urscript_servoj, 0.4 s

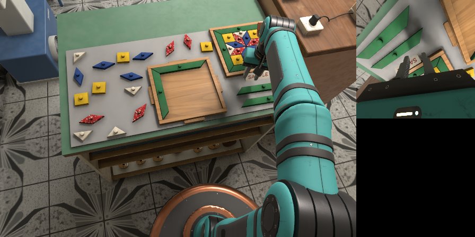R joints 24 0 110 1 71 -1, 588 -232 73, 0 1 -100, 40 92 1, 31. Base. Camera 147 191 815, 39 -14 -91, -22 -97 5
servoj([0.4186, -0.0082, 1.9116, 0.0128, 1.2369, -0.0097])
rq_move(182)
set_base([0.000, 0.000, 0.0000])

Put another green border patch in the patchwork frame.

servoj([0.5275, -0.0028, 1.9259, -0.0041, 1.2185, -0.0066])
set_base([0.000, 0.000, -0.0001])
